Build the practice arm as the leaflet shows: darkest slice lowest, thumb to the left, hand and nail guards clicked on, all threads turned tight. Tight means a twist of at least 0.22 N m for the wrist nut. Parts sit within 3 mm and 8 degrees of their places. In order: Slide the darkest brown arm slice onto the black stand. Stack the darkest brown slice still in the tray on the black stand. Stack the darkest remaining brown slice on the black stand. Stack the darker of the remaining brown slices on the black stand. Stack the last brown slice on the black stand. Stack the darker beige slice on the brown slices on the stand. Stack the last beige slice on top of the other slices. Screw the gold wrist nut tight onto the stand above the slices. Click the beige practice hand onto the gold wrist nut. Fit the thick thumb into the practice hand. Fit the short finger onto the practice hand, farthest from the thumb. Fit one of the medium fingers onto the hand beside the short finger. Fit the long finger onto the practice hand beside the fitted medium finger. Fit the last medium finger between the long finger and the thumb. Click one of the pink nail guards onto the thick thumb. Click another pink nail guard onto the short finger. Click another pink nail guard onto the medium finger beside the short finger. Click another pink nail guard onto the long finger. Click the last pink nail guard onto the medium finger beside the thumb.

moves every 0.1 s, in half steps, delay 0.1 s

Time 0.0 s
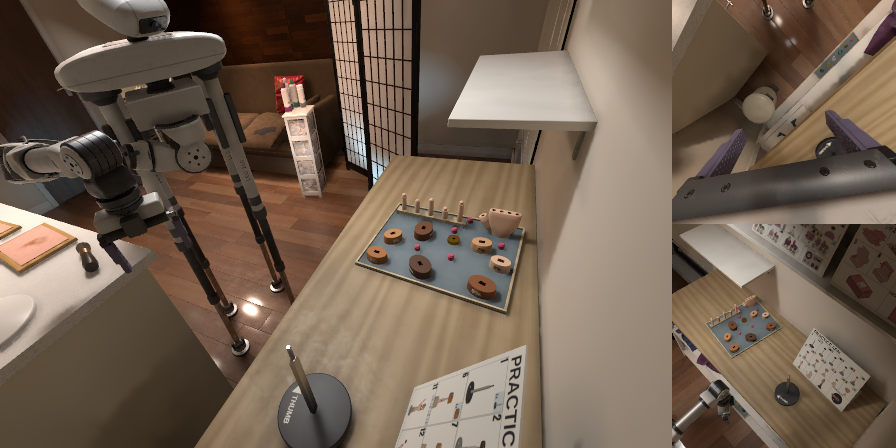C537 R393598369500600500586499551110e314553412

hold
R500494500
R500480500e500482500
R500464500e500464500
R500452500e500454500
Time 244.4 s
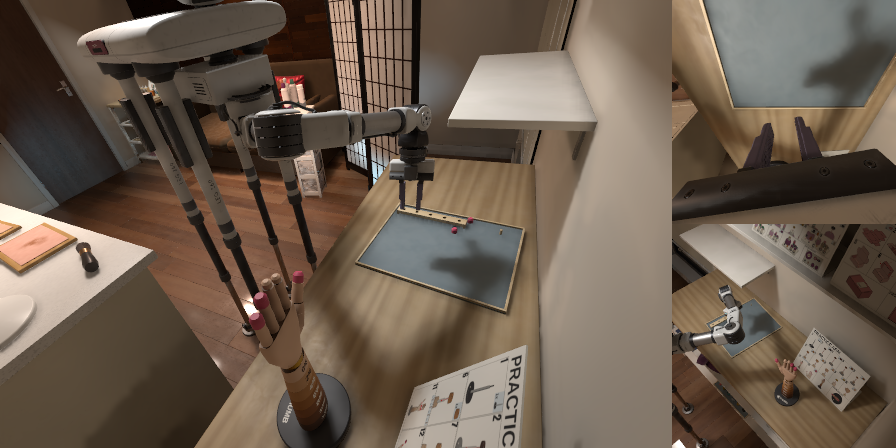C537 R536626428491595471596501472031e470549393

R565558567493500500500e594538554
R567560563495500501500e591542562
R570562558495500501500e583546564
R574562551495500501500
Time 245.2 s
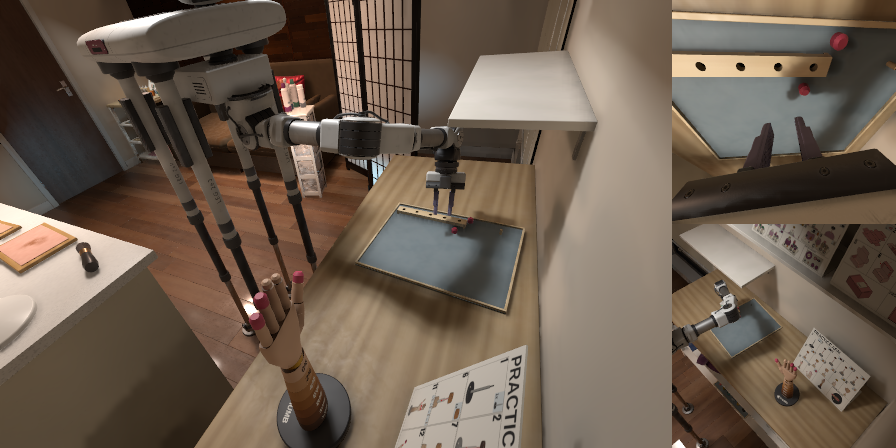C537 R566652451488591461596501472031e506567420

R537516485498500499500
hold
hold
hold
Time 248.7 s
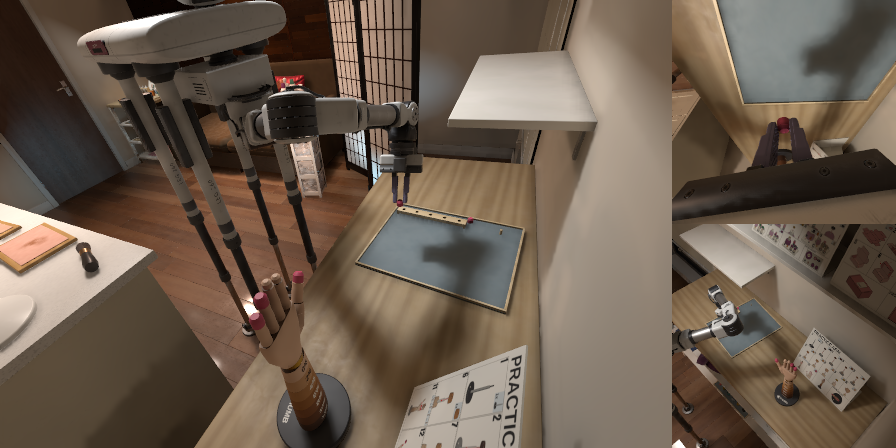C537 R527622432489591460596500472017e471542396

R450436416
R451438415e393492476
R450438412e396512475
R451440410e400508484
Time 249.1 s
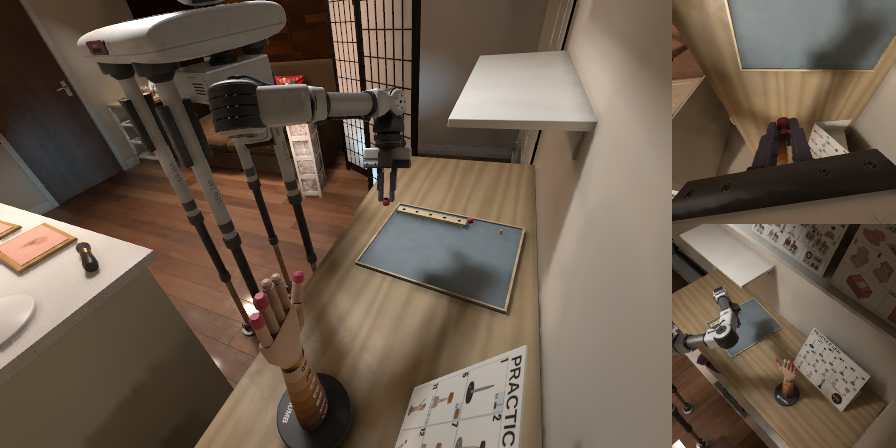C537 R516608415489591460596500472017e449535390

R453442411
R453442411
R455442408
R456446406
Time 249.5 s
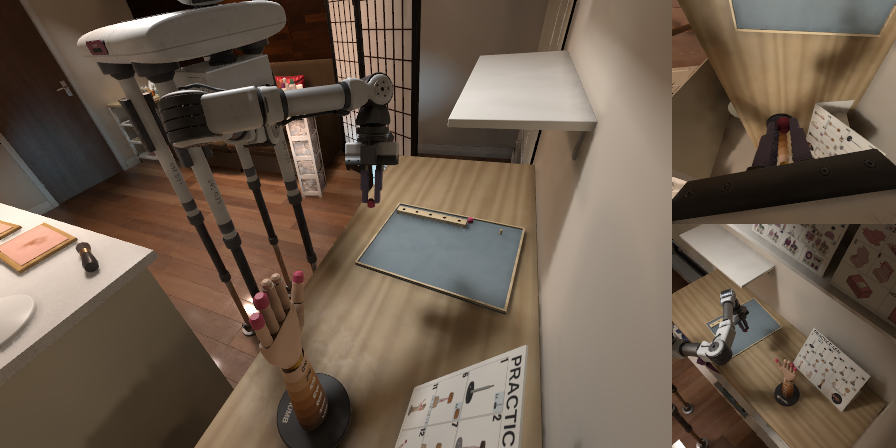C537 R506595396488591460596500472017e428535389

R456448406
R456448406498502499500
R454448405
R454452402
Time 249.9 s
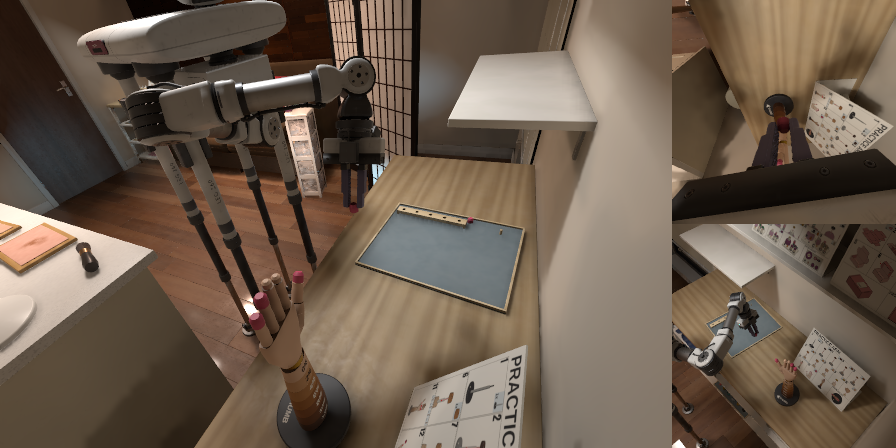C537 R497584376489591460596499471017e413534392

R454454402
R454456402
R454458402
R452462401
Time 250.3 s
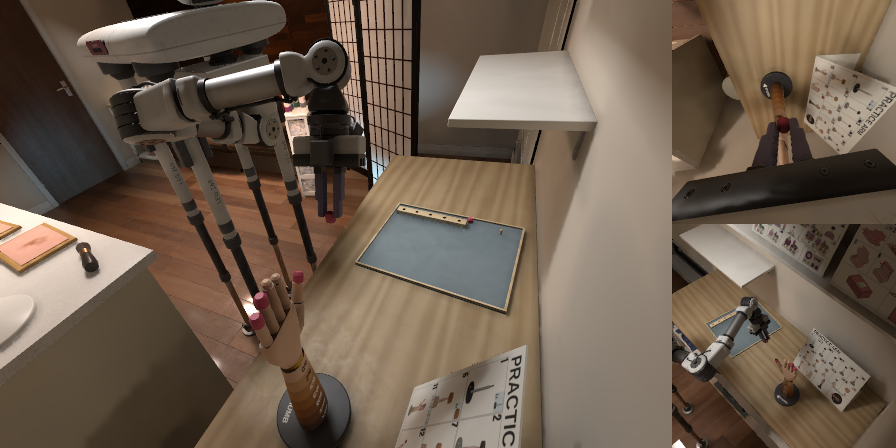C537 R487574356489591460596499471017e405533394

R450468400
R448474399
R445480402
R448490415
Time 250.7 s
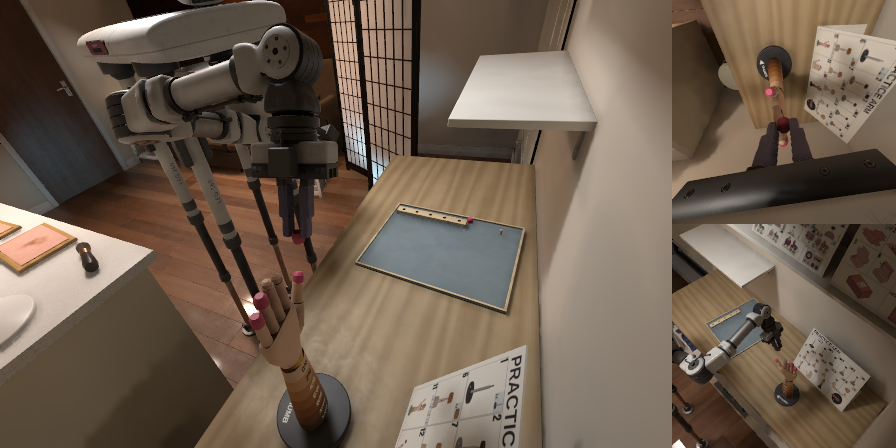C537 R476567335489591460596499471017e403534395

R456500434
R475504464
R491502488
hold
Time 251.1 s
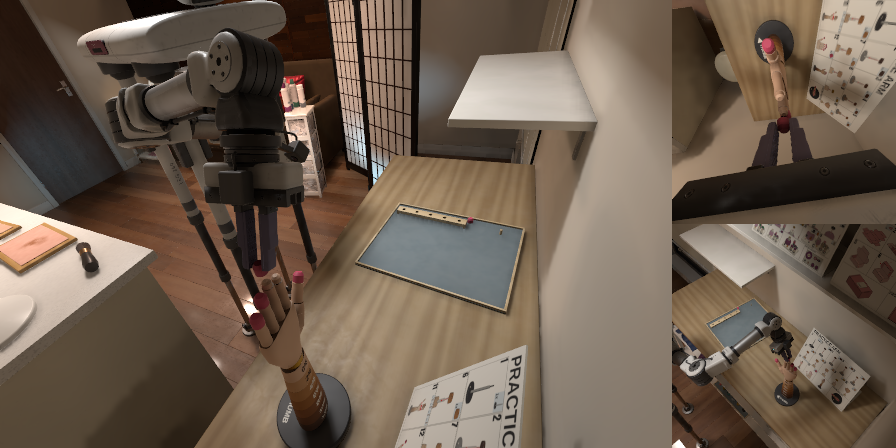C537 R467567321489591460596499471017e402535395

hold
hold
R503506499
R505512499501500503500
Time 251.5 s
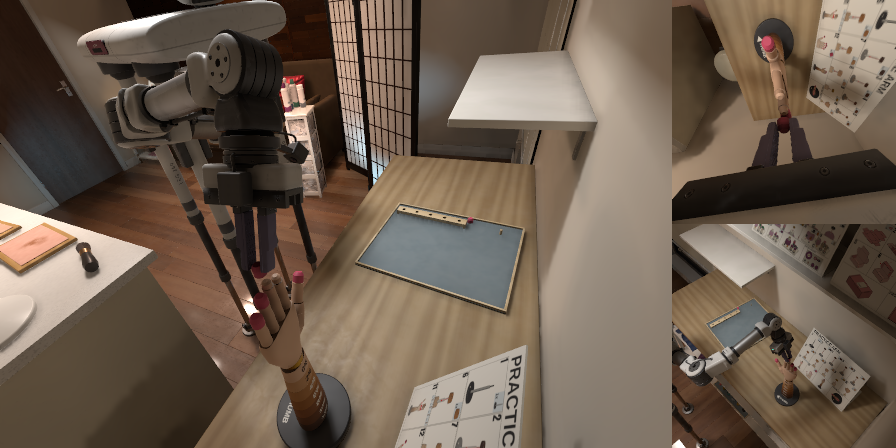C537 R467567321488591459596499471017e402535395

R504518500
R502520501
R500522500
R500520500e496516495
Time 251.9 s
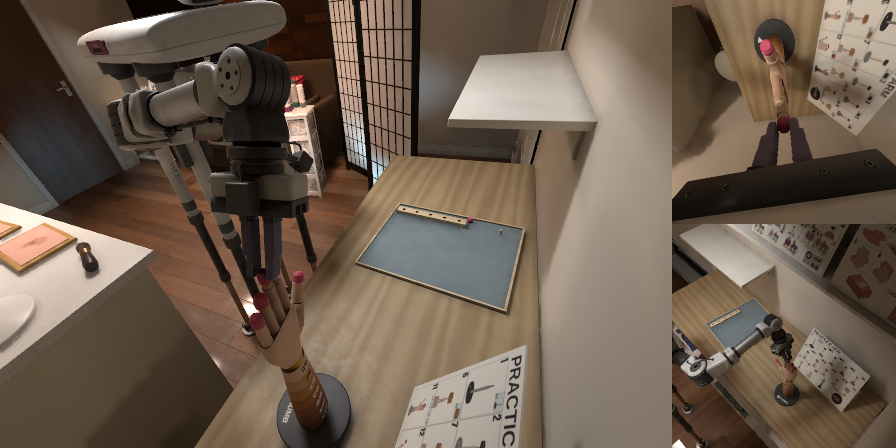C537 R468570321487591460596501471017e402536394

R500514500
hold
hold
R501506498
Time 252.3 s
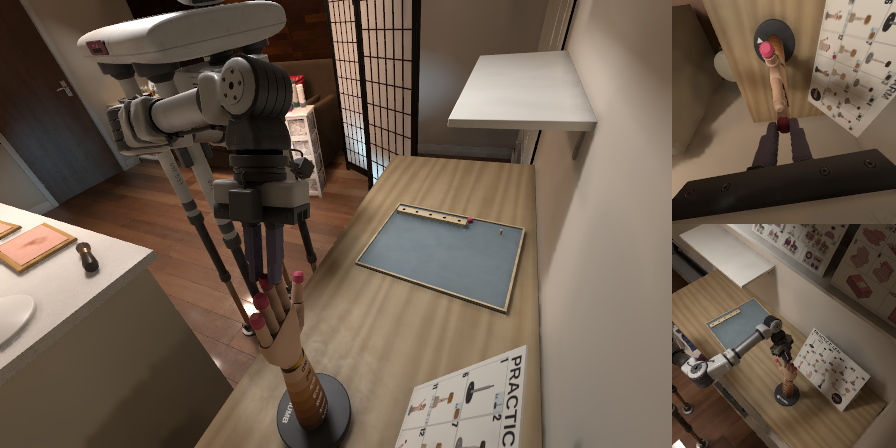C537 R468572321487590459596500471017e402538393

R499510497
R499514497
R499518497
hold
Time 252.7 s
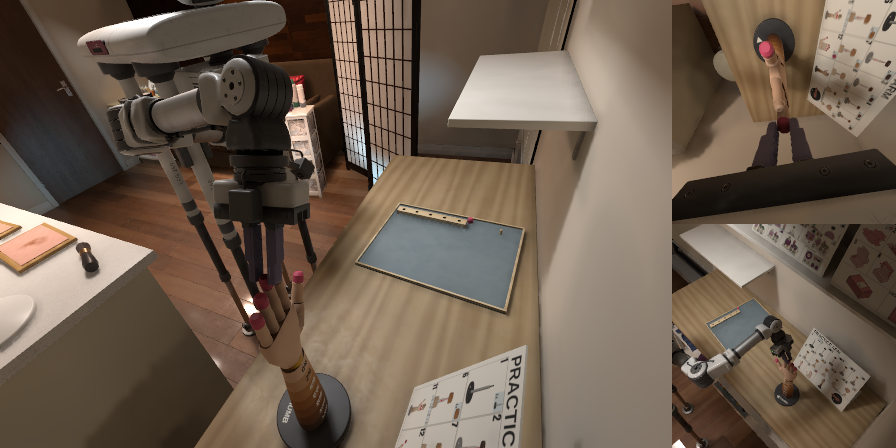C537 R468572321487590459596500471017e402538393

R500518496
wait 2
R501510498
R500504500503500499510
R501502498
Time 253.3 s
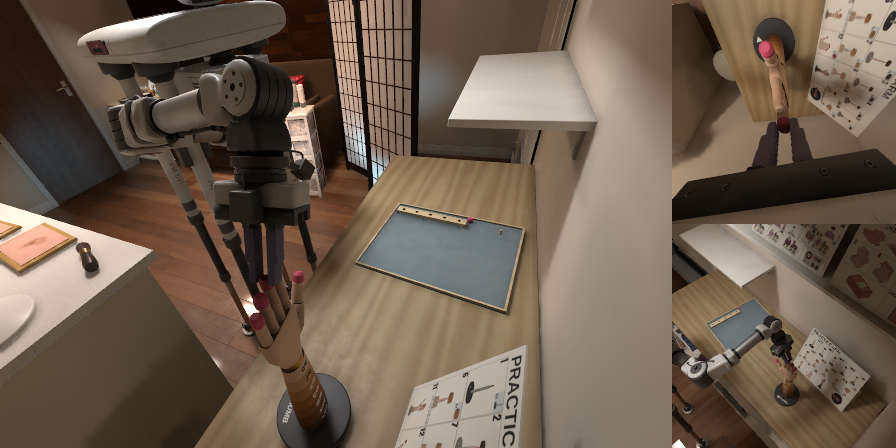C537 R468573321487590459596500471017e402538393

hold
hold
hold
hold
R505470515
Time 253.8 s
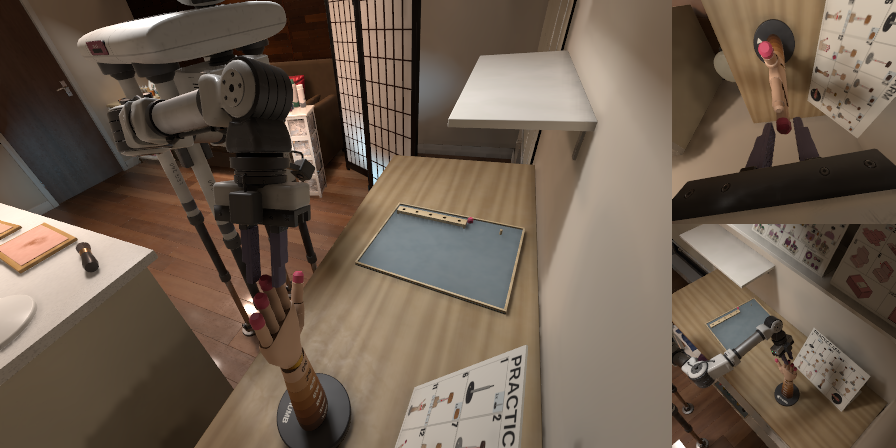C537 R468573320487591460596500471027e402538393

R510442534500500500504
R518442564500502500500
R525466590503504499500
R532492603503504499500
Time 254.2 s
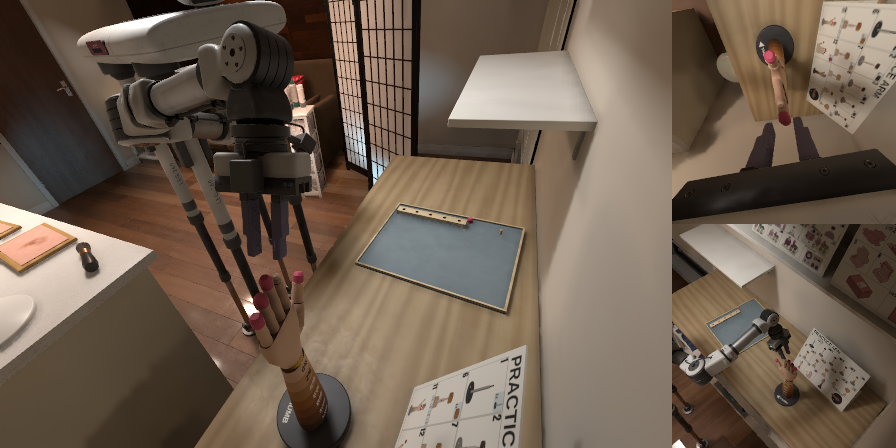C537 R470564327488591460596500471027e402534395

R534512607503504499500
R534524607503504499500
R534532607504504498500
R537538606
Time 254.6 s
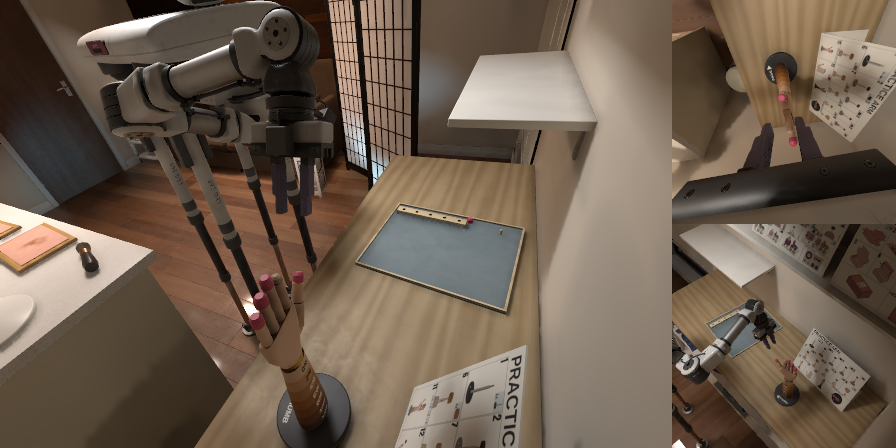C537 R477565349487591461595500468031e400530398

R538542604504502498500e515506490
R539544603505504499500
R538546600
R538546600503504499500
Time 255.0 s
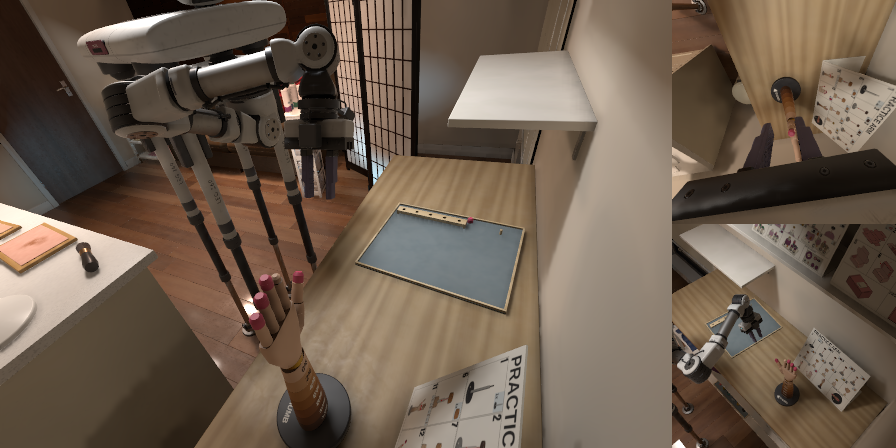C537 R485573371488592463594499466031e403531397

R539548598503504499500
R540550596504504498500
R542550597505504499500
R543550596
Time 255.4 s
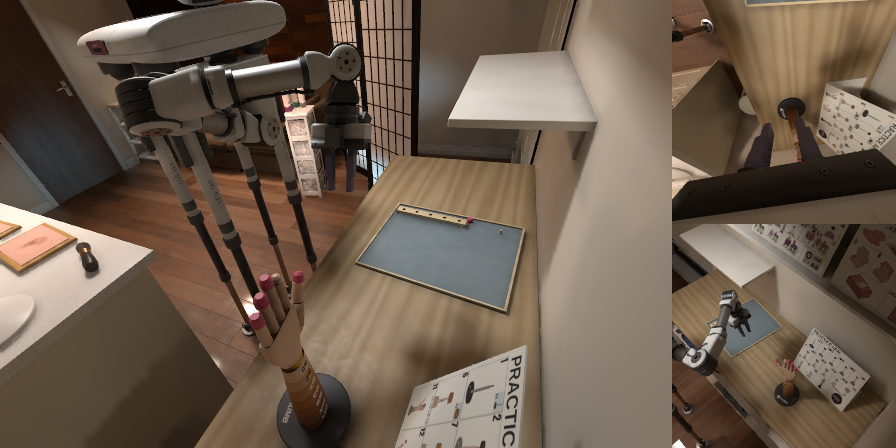C537 R493583391487593465593499463031e412529394

R544552594503502499500e581504486
R545554592504504498500e592536476
R546554591e599542478
R547556589504504498500e603528492
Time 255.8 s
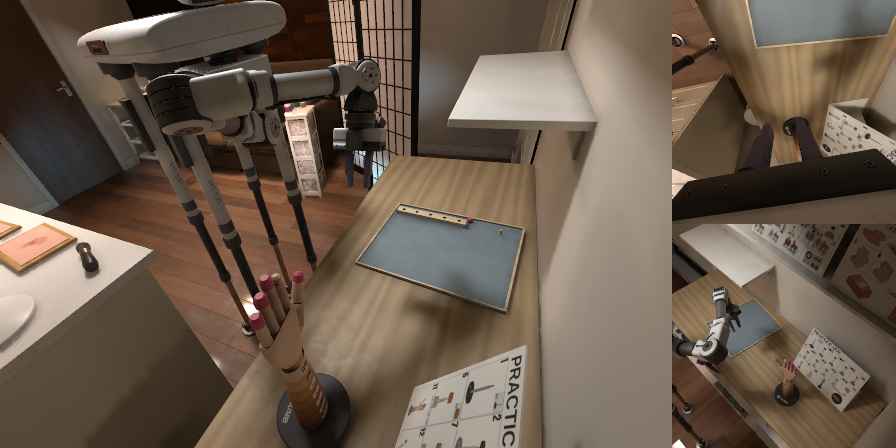C537 R502594411487593467592499461031e429532391

R550554588e607518504
R550556588503502499500e609518512
R552558585504504498500
R556558582504504498500
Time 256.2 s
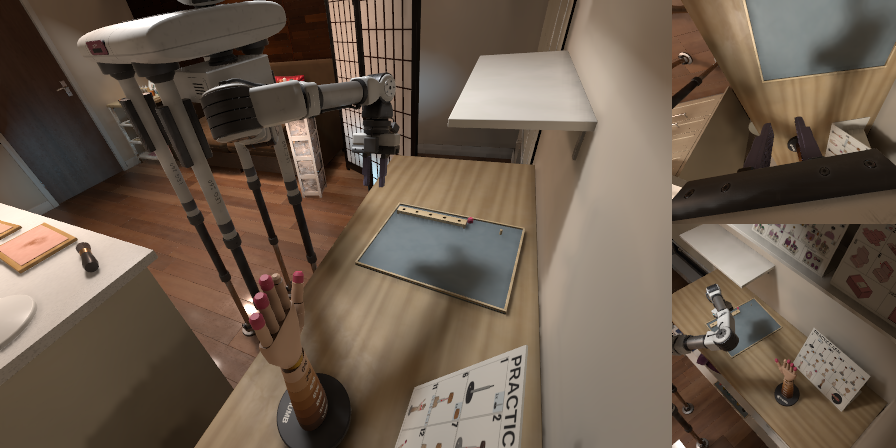C537 R512605430486594469591499459031e452537391

R558558582504504498500
R559558580
R561560576503502499500
R565560571504502498500
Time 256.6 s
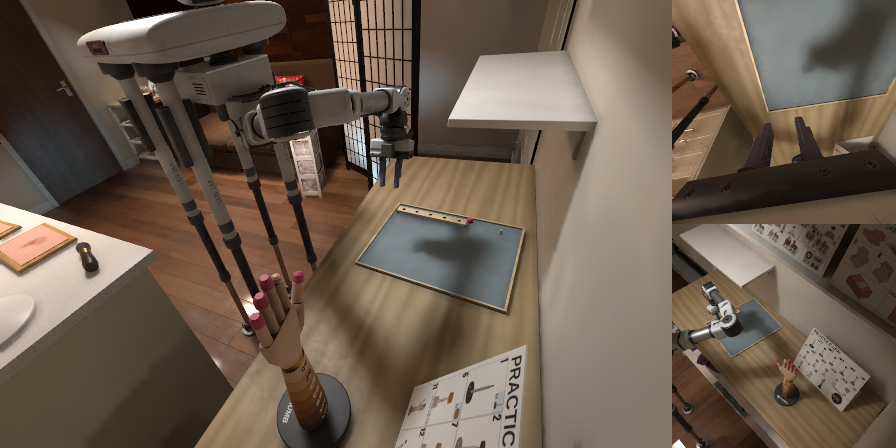C537 R524618447486595471590499456031e475542397

R568562569504504498500
R571562564504504498500
R577562558
R582562549502504497500
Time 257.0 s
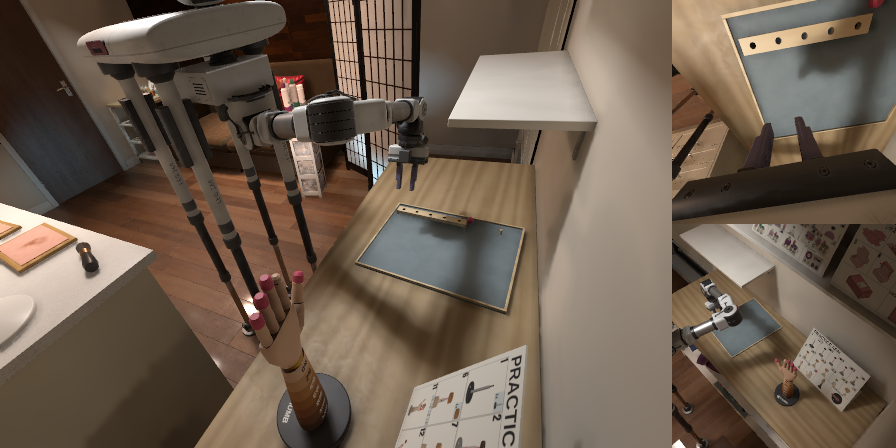C537 R538631462486595473589500454031e494552408

R587562541502504497500
R592560529504504498500
R597556516
R600550500504502498500
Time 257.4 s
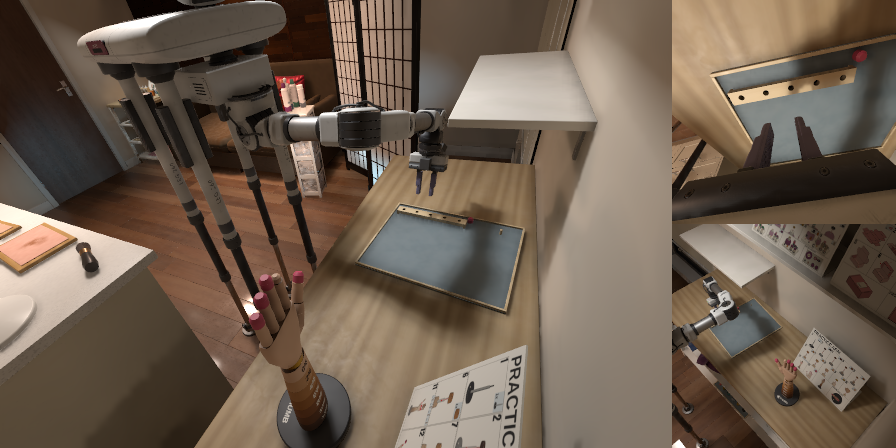C537 R556644471486596474587500451031e507562421

R603546485502502497500
R602538466502504497500
R598530454504504498500
R583520447
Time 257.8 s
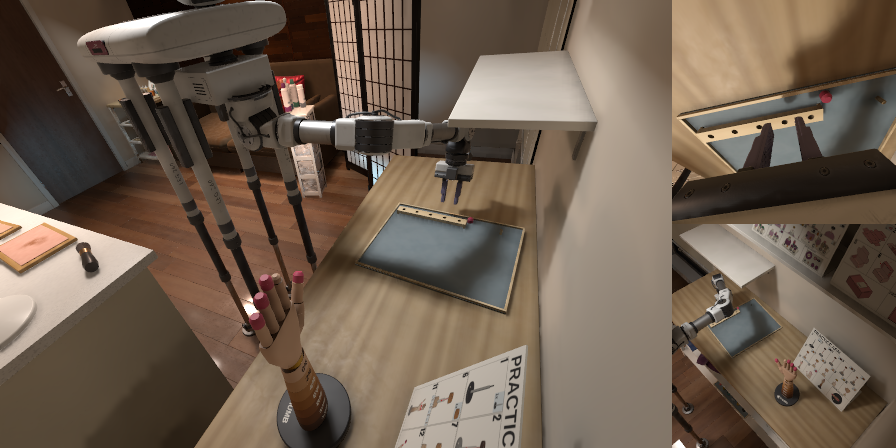C537 R577654469486596476586500449031e514572433

R563512454
R536506470
R513502487501500498500
R503498495
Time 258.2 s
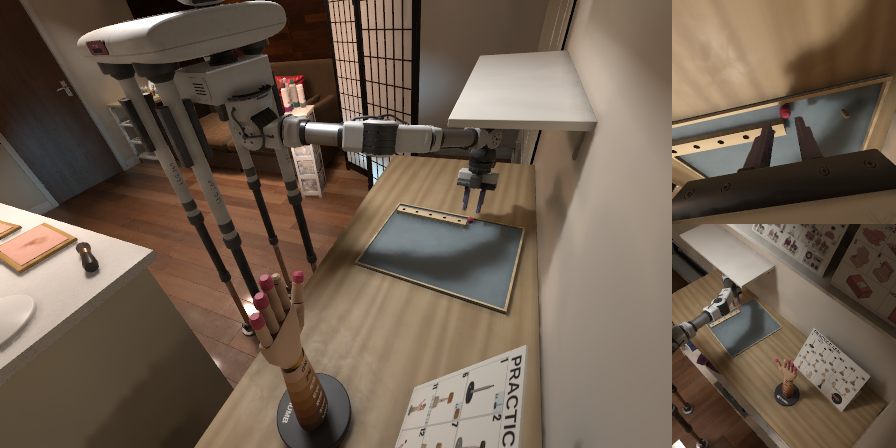C537 R590658460485596477586501448031e517577442

hold
hold
R499518497
R499536497499500497500
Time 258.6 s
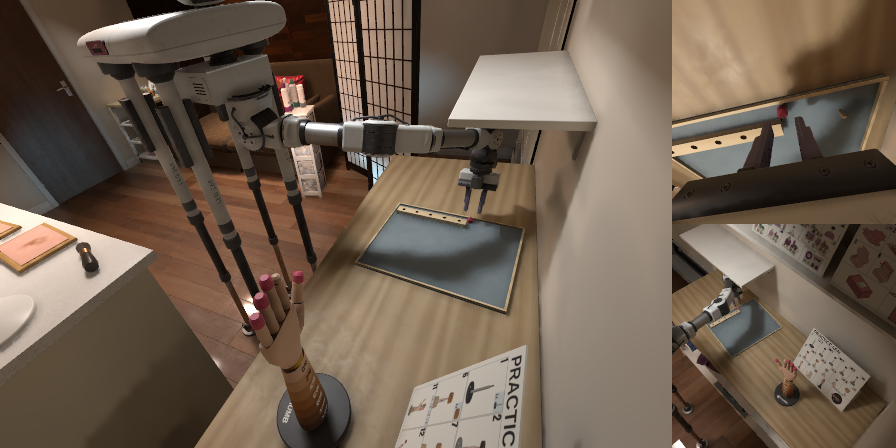C537 R590657460486596478586501448031e517577441

R498544499
R500538500
R500524500
hold
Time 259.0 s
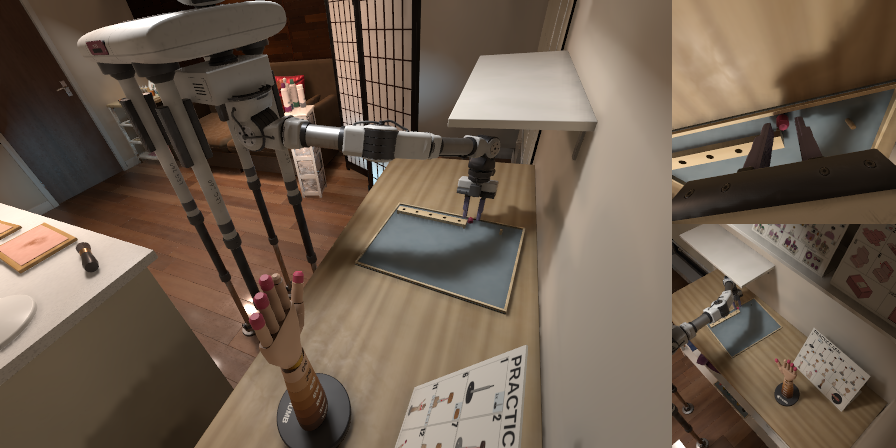C537 R590665459487597477586499448031e517581442

hold
R500500500500500500469
hold
hold
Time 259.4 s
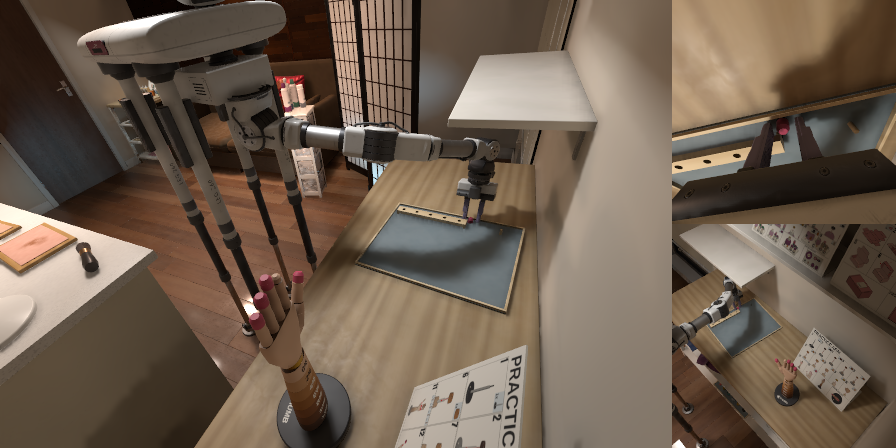C537 R590666459487597477586499448030e517581442

hold
hold
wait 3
R484478511
R464454521499498497500
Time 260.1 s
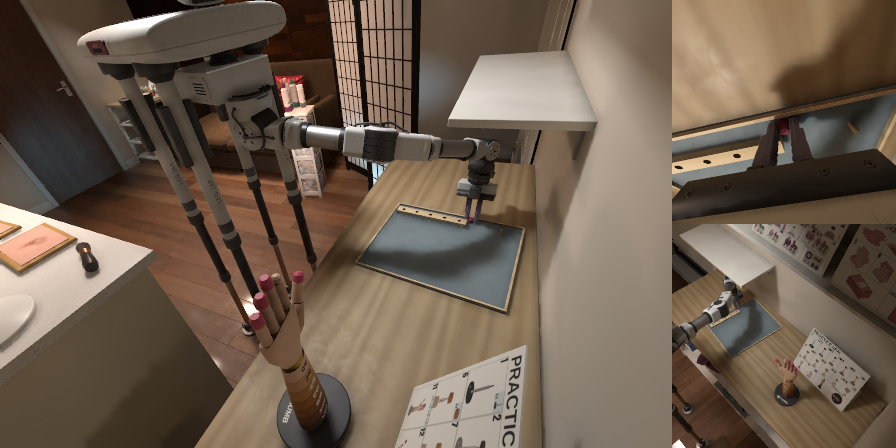C537 R590666459487597477586499448017e517581442

R442438523499496495500
R421436518498496496500
R413434501498496496500
R413432483498496496500
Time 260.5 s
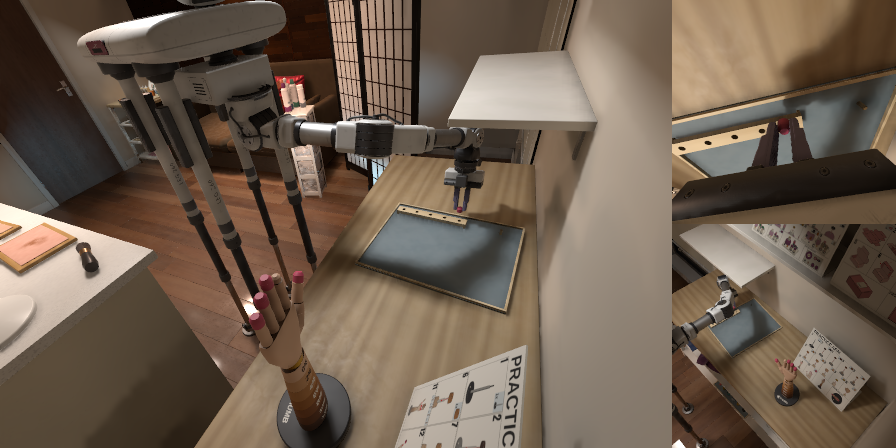C537 R579655464491597476587496450017e512571430

R416432466499496497500e441448420
R418434453499496497500
R423438442498496499500
R427440435498496499500
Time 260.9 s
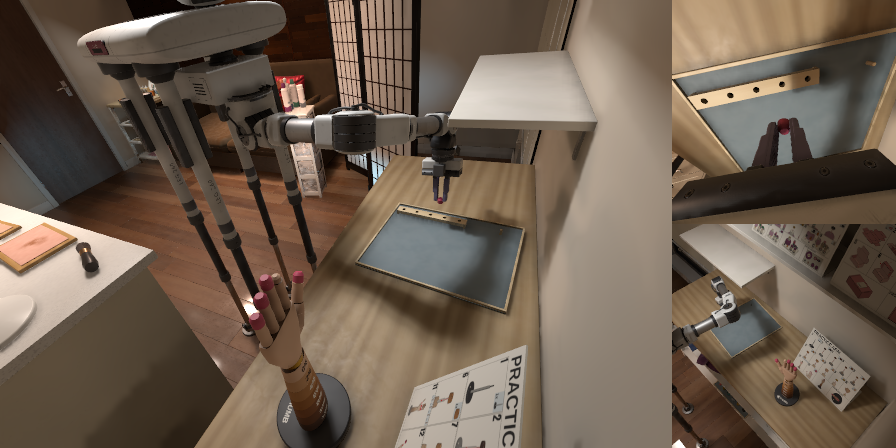C537 R562641458495597475588492453017e500560414

R431442428498496499500
R433442425498494499500
R436446420498494499500
R439448419498496499500
